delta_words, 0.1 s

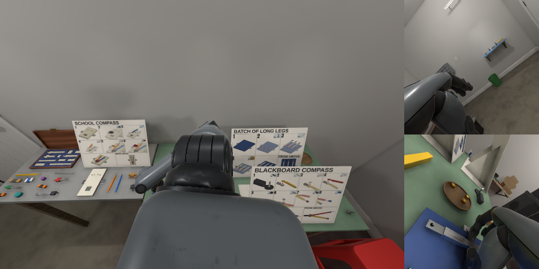R -136 748 255, 8 98 -19, 97 -12 -22, 2, tips 17 32 108, 25 56 110, 6 45 63, -14 43 56. L -480 523 -424, -41 91 -12, 90 42 11, 96, tips 17 13 122, 29 -106 123, 6 -107 125, -18 -107 121. Base. Head -85 45. Camera 762, 0 71 71, 100 0 0

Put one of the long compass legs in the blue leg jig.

R right 0 open 3t500498500i500503500m500500500r500500500 L right 0t500500500i500500500m500500500
